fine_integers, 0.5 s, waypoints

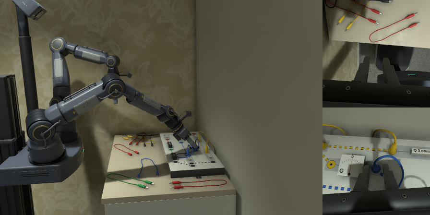R 738 3 869, 62 11 -77, 17 -98 0, 25. L 344 256 1066, 1 0 -100, 0 -100 0, 25. Base. Camera 463 -1474 1371, 8 98 -20, 100 -9 -3
73809,321,86940,-28918,-2539,-10347,2498,34380,25623,106631,-31394,12,-79,2499,0,0,0

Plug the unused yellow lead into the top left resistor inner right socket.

64838,-5123,94987,-29874,-1956,-8254,2498,35916,29330,103436,-30868,2901,3246,2499,-14,22,2
